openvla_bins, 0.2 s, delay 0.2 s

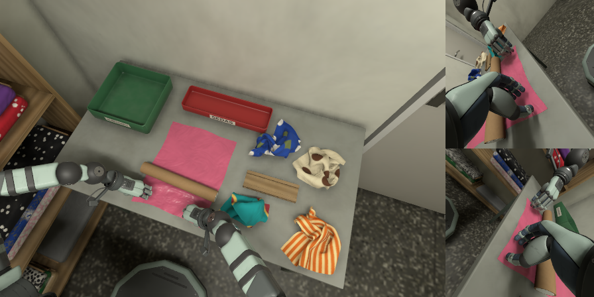R -99 249 912, 0 42 91, -87 -45 21, 29, tips 12 19 105, 18 61 105, 3 60 105, -10 61 102. L -298 171 949, 1 40 92, -99 -15 7, 30, tips 12 -18 104, 18 -61 106, 3 -61 105, -10 -61 102. Base. Camera 957, -1 -41 -91

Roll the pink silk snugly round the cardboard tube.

129 129 129 128 128 128 100 128 128 128 128 128 128 128 128 128 128 128 128 129 129 129 128 128 128 100 128 128 128 128 128 128 128 128 128 128 128 128 128 128 128
